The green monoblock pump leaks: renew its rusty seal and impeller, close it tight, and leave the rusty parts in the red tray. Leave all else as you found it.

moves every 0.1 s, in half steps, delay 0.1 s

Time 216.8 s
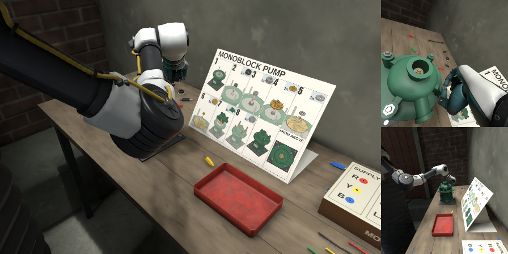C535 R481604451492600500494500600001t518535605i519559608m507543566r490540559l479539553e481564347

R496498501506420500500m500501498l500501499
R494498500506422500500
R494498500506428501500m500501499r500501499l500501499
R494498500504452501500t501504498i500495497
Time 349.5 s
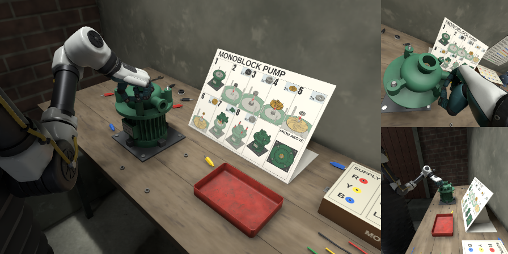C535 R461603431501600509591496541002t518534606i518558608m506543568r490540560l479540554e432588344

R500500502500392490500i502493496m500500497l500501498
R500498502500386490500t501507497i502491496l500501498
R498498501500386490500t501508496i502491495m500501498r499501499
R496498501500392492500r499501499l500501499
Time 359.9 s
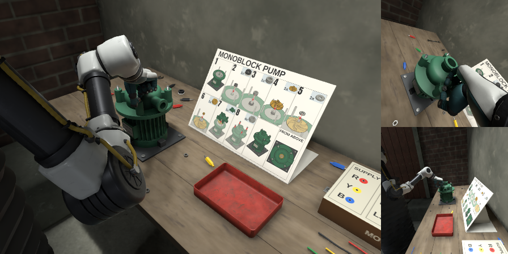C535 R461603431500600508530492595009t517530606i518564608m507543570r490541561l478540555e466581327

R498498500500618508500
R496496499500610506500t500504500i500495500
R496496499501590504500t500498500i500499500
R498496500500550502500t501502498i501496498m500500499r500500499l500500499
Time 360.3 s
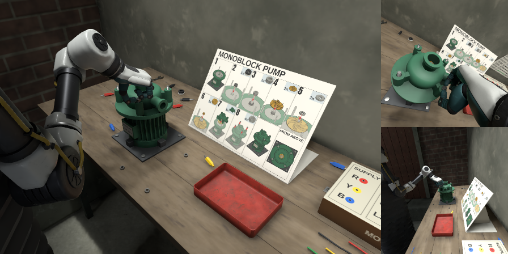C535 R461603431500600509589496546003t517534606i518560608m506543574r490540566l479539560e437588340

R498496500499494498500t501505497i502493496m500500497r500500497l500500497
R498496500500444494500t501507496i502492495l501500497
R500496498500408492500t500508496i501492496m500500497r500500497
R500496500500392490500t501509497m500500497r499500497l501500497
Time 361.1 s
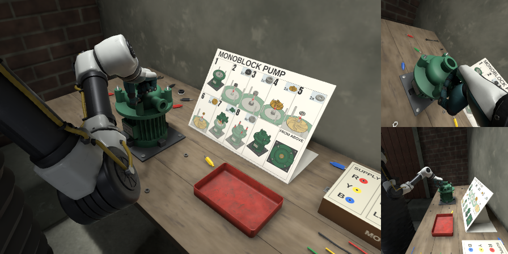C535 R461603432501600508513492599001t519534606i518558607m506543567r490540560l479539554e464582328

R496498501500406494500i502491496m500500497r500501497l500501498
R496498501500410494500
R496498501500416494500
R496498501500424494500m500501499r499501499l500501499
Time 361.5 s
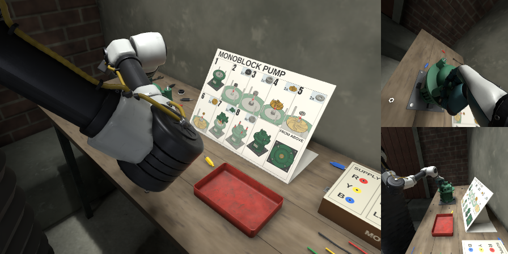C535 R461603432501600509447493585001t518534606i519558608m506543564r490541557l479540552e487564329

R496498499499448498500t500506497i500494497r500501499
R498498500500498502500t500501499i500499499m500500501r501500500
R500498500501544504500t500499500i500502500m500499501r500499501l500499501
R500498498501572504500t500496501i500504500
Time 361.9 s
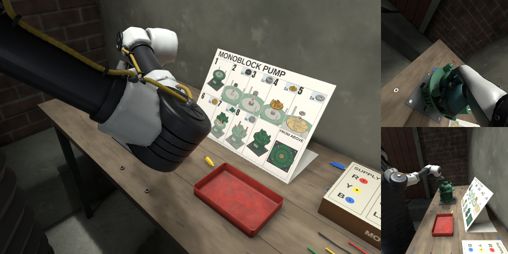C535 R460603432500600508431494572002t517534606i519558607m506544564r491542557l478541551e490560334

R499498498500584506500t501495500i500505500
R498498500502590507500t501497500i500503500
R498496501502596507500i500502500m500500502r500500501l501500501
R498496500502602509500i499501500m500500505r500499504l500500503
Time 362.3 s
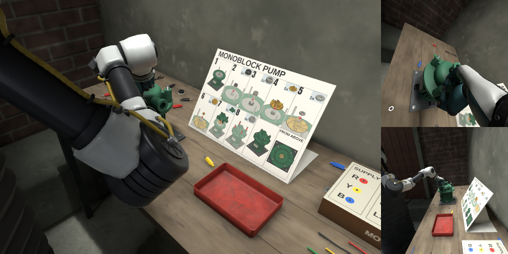C535 R461603432500600508485492598008t518530606i519563607m506543564r490541557l478540552e482569327

R498496500500608508500t499500500m500500506l501499503
R498498500500614508500t499505500i499495500m500501508r500500507l501499506
R498496500500618508500i500495500
R496496499500616506500i501495500
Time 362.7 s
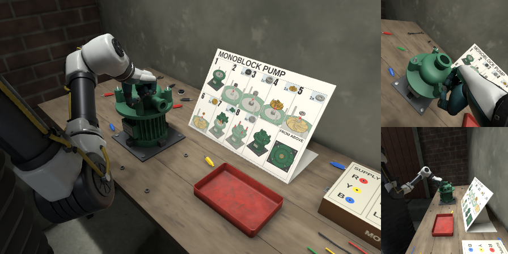C535 R461603431499600509560494580005t517532606i518561608m506543573r490540564l479539558e452586331

R496496499499596504500t501500500i500499500m500500501
R496496499499572504500t501501498i501497498m500500499
R499496498500540502500t501504497i501494497m500500497r500500497l500500498
R499496498500516500500t500507496i501492496
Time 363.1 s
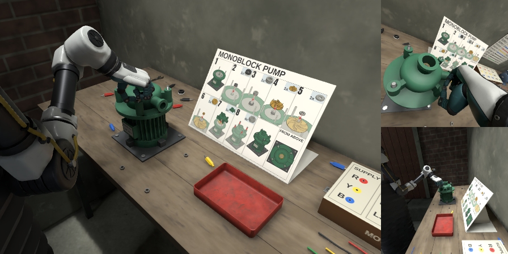C535 R461603431500600509595498531002t518534606i519559607m506544574r490541566l479539559e432588345

Rm500500497r500500497l501500497
Rt501508497i502491496m500500497r500500497l501501497
R499496498500496498500m500500497
R498496500500476498500m500500497r500500497l500500498
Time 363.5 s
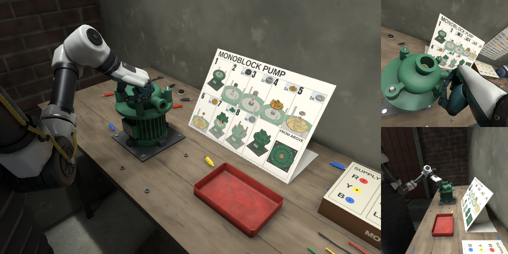C535 R461603431500600508596497528002t518534606i519558607m506544569r490541561l479540556e431587346

R498498500501448496500t500509496m500500497r500500497l500500498
R500498500500418494500
R500498502499396489500m500500497r500501497l500501498
R500498502500386490500
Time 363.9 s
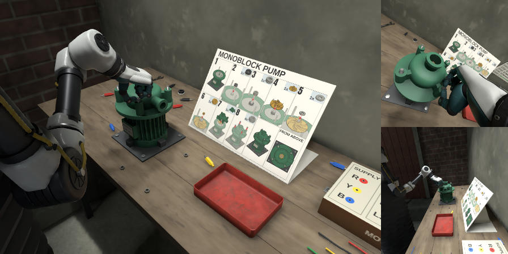C535 R461603431500600508574494567001t518534606i520558608m506544566r490540558l479540553e438588339

R498498501500384490500
R498498501500390492500m500501498r499501499l500501499
R498498501500398492500
R496498501500404494500
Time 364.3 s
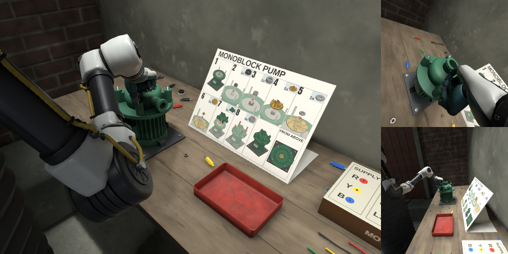C535 R461603432501600509502491600002t518535606i520558608m506544563r490542557l478541552e469579327

R496498501500410494500
R496498501500414494500
R496498501500422494500
R496498501499432496500t502507496r500501499
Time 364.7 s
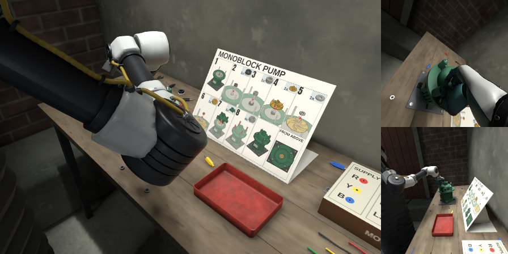C535 R461603432501600509440494580002t517535606i520558608m506545563r490542556l478541551e489562330

R496498499500474498500t501503498i500496498
R498498500501524502500t500499500i500501500r500499500
R499498498501560504500t500498500i500503500r500499500
R499498498500578506500t500495500i500505500
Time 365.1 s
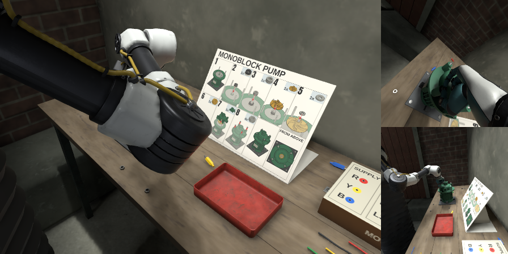C535 R461603432501600508435494576003t517534606i520558608m506545563r490542556l478541551e490560333

R498498500502584507500
R498498500502592507500t500498500i499504500m500499503r500499502l500499501
R498496500502596509500i499502500m500499507r500499504l501497503
R500496500502604509500i499501500m500498507r500499507l501498505
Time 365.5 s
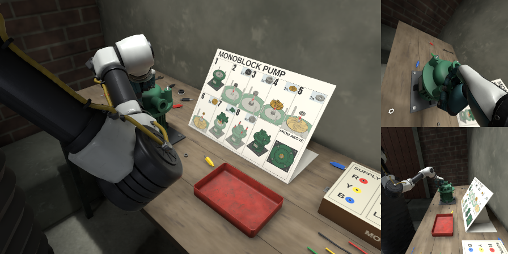C535 R461603431500600508492492599009t517530606i519564608m506544564r490541557l478541552e480571327

R500496500500610506500t500500501i499500500m500500506
R498496500500616508500t500504501i500495500m500500505r500500506l500500505
R496496499500618508500t500505500i500495500
R496496499500610506500i500495500
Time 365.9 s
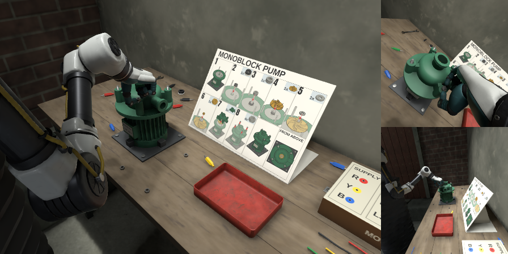C535 R461603431499600509566494575006t517532607i518562608m506543573r490540565l479539558e449587333

R496496499499588504500t500501500
R498496500500550502500t500500499i500497498r500500499
R500496498500496498500t501504497i501494496m500500497r500500497l501501498
R500496498500444494500t501507496i502492495
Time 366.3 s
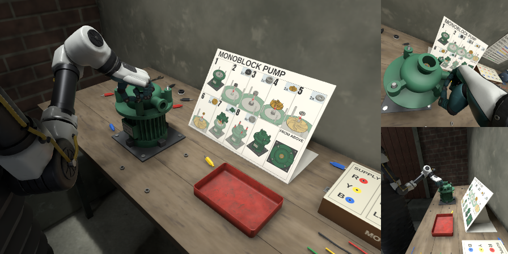C535 R461603431500600509594497534002t517533606i518559607m506543573r490540566l478539559e432588345

R500496498500408492500m500500497r500500497l501501497
R500494500500390490500t500509497i501492497m500500497r500500497
R500496502500384490500m500500497l500500498
R498496501500388490500t500509496i501491496m500500497r500500497l500500498
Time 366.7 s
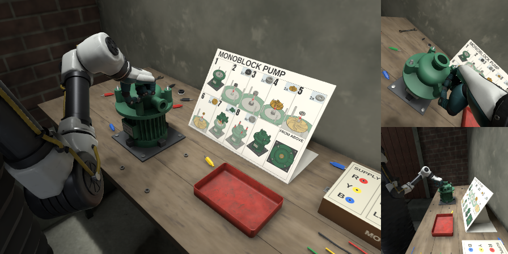C535 R461603432501600508551493585002t518534606i518558607m506543569r490540562l479540556e447587334

R498496501500394492500m500500497l500500498
R498498501500400492500
R496498501500406494500m500500497r500501497l500501498
R496498501500412494500
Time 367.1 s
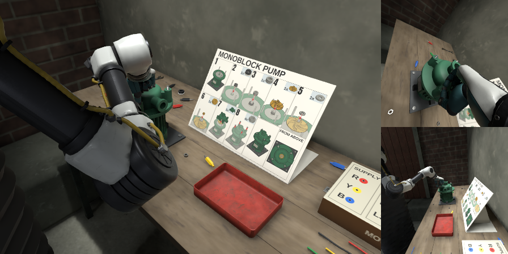C535 R461603432501600508477492597001t518534606i518558608m506543566r490540559l479540554e478572327

R498496501501416494500
R498496501501424496500m500501499r500501499l500501498
R498496500501446496500t500506497i501493497l500501499
R498496500500492500500t500502499i500498499l500500501
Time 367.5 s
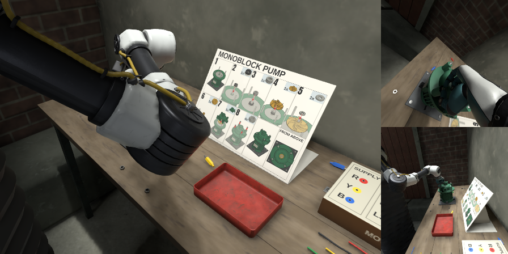C535 R460603432501600509428494569002t518534606i518558608m506544563r490542557l478542551e490560333

R498498500499540504500t500499500i500501500m500499501r500499501l500499501
R500498498500568506500t500496500i500504500
R499498498500580506500t500495501i499505500
R498498500500586506500t500497500
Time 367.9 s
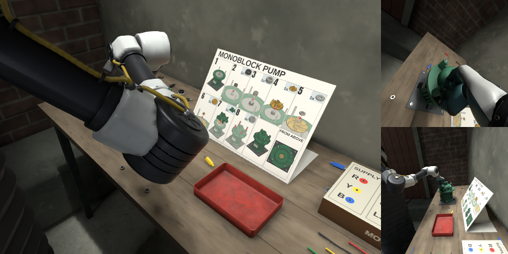C535 R461603432500600508452493588005t517531606i518561608m506543564r490541558l478541552e489562330

R498498500502592507500i499503500m500500501r500500501l501500501
R498498500502596507500m500500505r500500502l501499504
R498496500500604508500i500501500m500500506r500501504
R498496500500610508500t500504500i500496500m500501508r500500507l500499506
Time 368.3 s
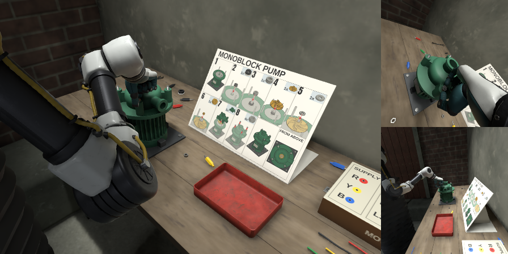C535 R461603431500600509519491598009t517529606i518564608m506543567r490541559l479540555e470578326

R496498499500614508500t500505500i501495500m500501506
R494500499498616508500i501495500
R494498499499600506500t500501500i501495500
R494498500499574504500t501500499i500498499
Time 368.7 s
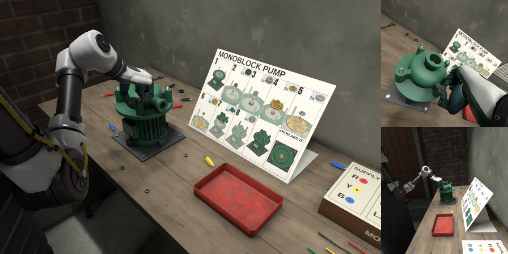C535 R461603431500600509585495553003t517533607i518560608m506544574r490541565l478539560e439588338

R498498500498524501500t501503497i501496496m500500497r500500498l501500498
R498498500499472498500t501507496i501493495r500500497
R500496500500428494500t501506497m500500497l501500497
R500496500499400489500i501494498m500500497r500500497
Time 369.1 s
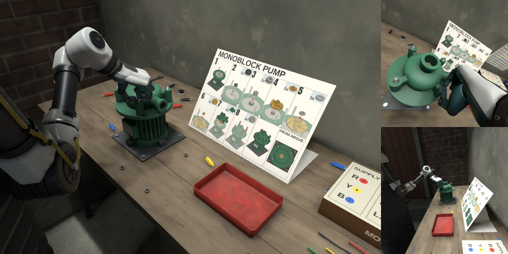C535 R461603431500600509588496548002t518534606i519558606m507544572r490541563l479539558e434588343

R498496500499384489500t500506496i501494497m500500497r500500497l500500498
R498494501500384490500t500508496i501492497m500500497l500500498
R498494501500388492500t500509496m500500497r500500497l500500498
R496494501500396492500
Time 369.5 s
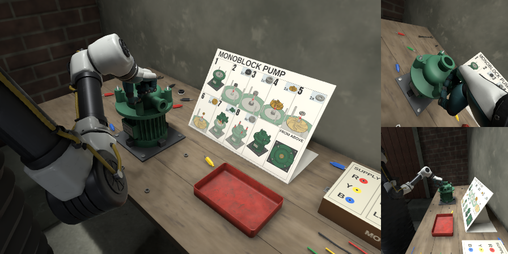C535 R461603432501600508525492596002t518534606i518558607m507544568r491540560l479540555e458584330

R496494501500400494500m500500497r499501497l500501498
R496492501500404494500
R496492501500410494500i502491495m500500497l500501498
R496492501499420496500
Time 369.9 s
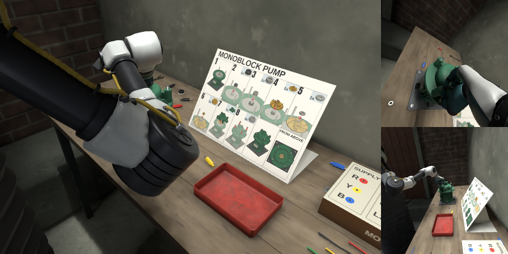C535 R461602432501600508455493589001t518535606i518558608m507544565r490541557l478541553e486565328

R496492501501428496500m500501498r500501499l500501498
R496492501500450498500
hold
R498496500500496500500t501507496i501492496r500501499
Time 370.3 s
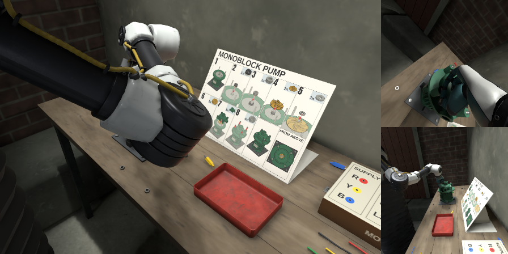C535 R460601432501600509421495562002t517534606i519558608m507545562r490542556l478542551e491559336

Rt501504498i501495498
Rt500503498i500496498r500501500
Rm500500501l500500501
Rt500503498
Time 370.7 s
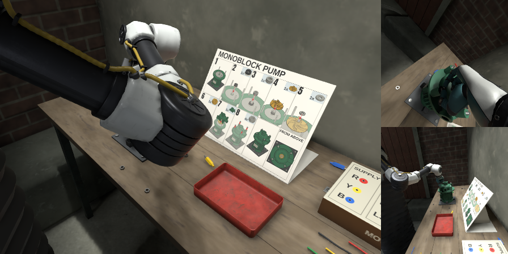C535 R460601432500600509421495561002t517534606i519558608m507545562r490543556l478542551e491559336

R498500501l501500501
hold
R498498501
hold
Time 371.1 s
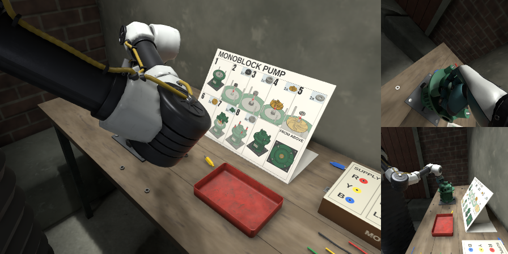C535 R460602432500600509421495562002t518534606i518558608m507545563r490543556l478542551e490559336

hold
R498488501
R498480501i501497498m500500501r500499501
R498468500500496500500
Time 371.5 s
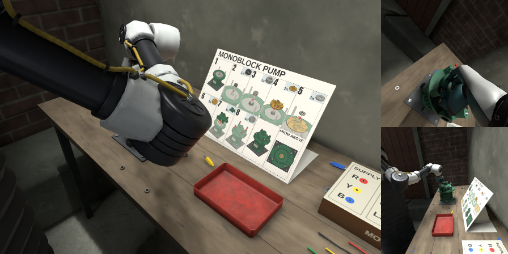C535 R460601432500600509421495562002t518534606i518558608m507545563r490543556l478542551e490559336

R500464494500490500500l500499501
R503474478498470501500t500502499m500499501r500500501
R508496461494452500500m500499502
R520526443489454503500l501500501
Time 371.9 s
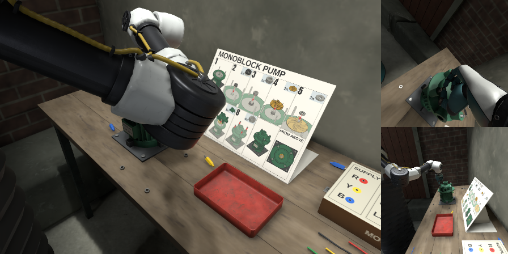C535 R461595429499600508413495549002t518534606i519558608m507544565r490542558l478541552e495552337

R528552431483468504500t500503498
R534572430481490503500t500502499m500500499
R536580439483508504500i500498499m500500499
R538584448485524502500
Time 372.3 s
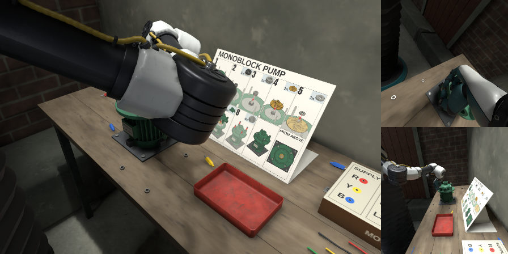C535 R468608415496600496406498534002t518534606i519558608m507544565r490542558l479541553e498548335

R541590452487534503500m500500501
R543590459489542503500r500499501
R544592464491548502500
R545592470494552500500
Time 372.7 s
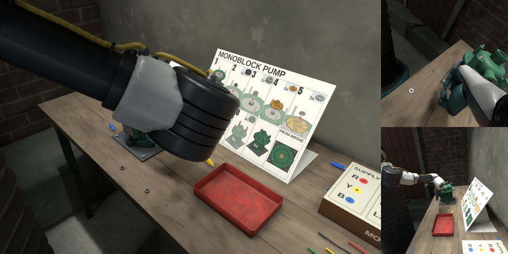C535 R477628406491599488418499558002t517534606i519558608m507544566r490542559l479541553e498549327

R543590476498550501500t501503498i501497498m500500499r500501499
R533580483500538500500t501504498i501496498m500501498r499501498l500500499
R516564494500520500500t501505498i501495498l500501498
R504546501t500505497m500501498r500501498
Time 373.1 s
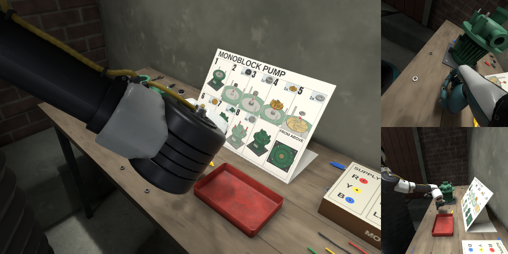C535 R485646401486598490440500580002t518534606i519558608m507545565r490542558l479541553e494556321

R498530501t500506497i500495497
R496514501500500498500t500504498i500496498
Rt500502499i500498499m500499501
Rr500499501l500499501
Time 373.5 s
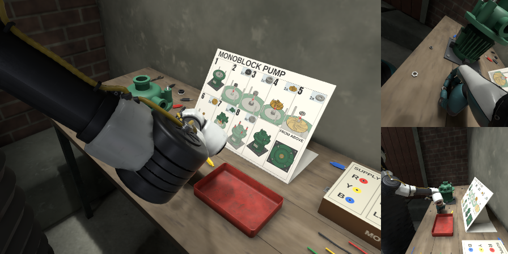C535 R485652401486598490441500581002t518534606i518558608m507545563r490543556l478542551e489563323

Rt501503498i501496498
Rt500503499i500497499
Rt500501500i500499500r500501499l500501500
Rt500499500i500501500l500501499
